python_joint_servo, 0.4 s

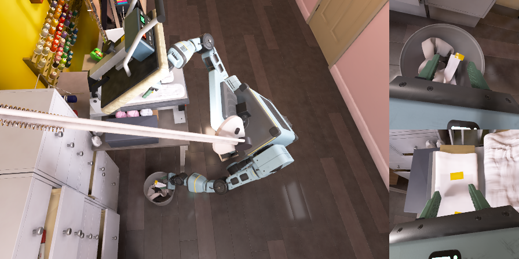R joints 32 133 32 98 111 -61 37, 615 -372 987, 66 -5 -75, -8 -100 0, 61. L joints 89 -1 -81 41 -163 25 50, 689 -29 326, 62 -32 -72, -43 -90 3, 62. Torso joints 133. Camera 727 413 1986, -24 -40 -88, -90 42 5
right.servo_j([0.550, 2.329, 0.551, 1.713, 1.929, -1.060, 0.647])
right.gripper.move(0.061)
left.servo_j([1.549, -0.014, -1.421, 0.714, -2.851, 0.432, 0.877])
left.gripper.move(0.062)
torso.move(0.133)

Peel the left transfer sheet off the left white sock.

right.servo_j([0.547, 2.316, 0.536, 1.743, 1.903, -1.037, 0.670])
left.servo_j([1.556, 0.018, -1.416, 0.784, -2.848, 0.474, 0.878])
